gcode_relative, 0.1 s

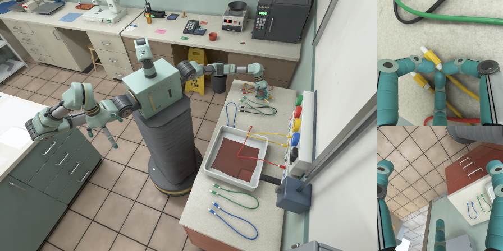R 218 -345 440, 0 0 -100, 57 82 0, 142, tips 0 -82 147, 71 41 147, -71 41 147. L 324 718 7, 57 -6 -82, -49 -82 -29, 10, tips 0 12 132, 15 -9 132, -7 -5 133. Base. Camera 870 -338 1132, -52 33 -79, 62 78 -8

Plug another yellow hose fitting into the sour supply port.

T1 G91 G1 X0.4 Y0.7 Z0.1
T2 G91 G1 X0.1 Y0.1 Z6.0 A-0.2 B-1.4 C0.0 S0.0
